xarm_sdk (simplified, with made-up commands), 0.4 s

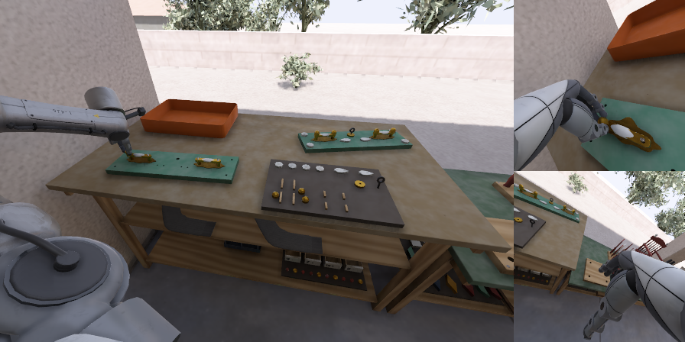R 501 -451 255, 0 0 -100, 100 0 0, 104, tips 9 -10 133, 25 112 135, 7 113 135, -11 113 131. L 452 782 68, -1 0 -100, -31 -95 0, 11, tips 16 -36 135, 26 -63 136, 6 -64 135, -11 -46 60. Base. Head 29 39. Camera 127 43 483, 68 38 -63, 49 -87 0
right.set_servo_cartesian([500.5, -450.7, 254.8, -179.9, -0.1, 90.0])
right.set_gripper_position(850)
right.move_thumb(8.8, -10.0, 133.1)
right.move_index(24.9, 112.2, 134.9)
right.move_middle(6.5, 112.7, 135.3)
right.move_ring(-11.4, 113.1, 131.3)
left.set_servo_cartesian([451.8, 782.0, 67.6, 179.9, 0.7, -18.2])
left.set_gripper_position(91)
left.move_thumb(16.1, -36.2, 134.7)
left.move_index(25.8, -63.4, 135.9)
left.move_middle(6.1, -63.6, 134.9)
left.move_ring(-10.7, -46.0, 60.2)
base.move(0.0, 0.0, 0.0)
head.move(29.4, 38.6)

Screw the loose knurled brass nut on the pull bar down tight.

right.set_servo_cartesian([501.1, -450.6, 254.7, -179.9, -0.1, 89.9])
left.set_servo_cartesian([451.2, 782.9, 67.1, 179.6, 0.2, -59.2])
left.set_gripper_position(0)
left.move_thumb(17.1, -52.2, 129.6)
left.move_index(23.8, -55.2, 132.8)
left.move_middle(6.0, -58.2, 132.8)
left.move_ring(-10.7, -46.0, 59.8)
head.move(29.3, 38.7)
